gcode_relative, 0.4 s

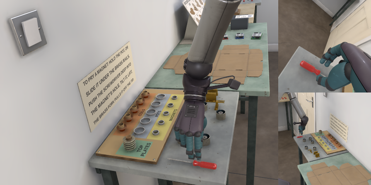R 440 177 43, 0 -1 -100, -4 100 -1, 28, tips 15 25 124, 23 68 126, 6 68 125, -10 40 66, -22 39 59. Base. Camera 242 772 554, 46 -77 -44, -88 -44 -15

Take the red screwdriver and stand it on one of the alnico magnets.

G91 G1 X0.7 Y3.6 Z-22.3 A0.4 B0.0 C0.5 S28.1
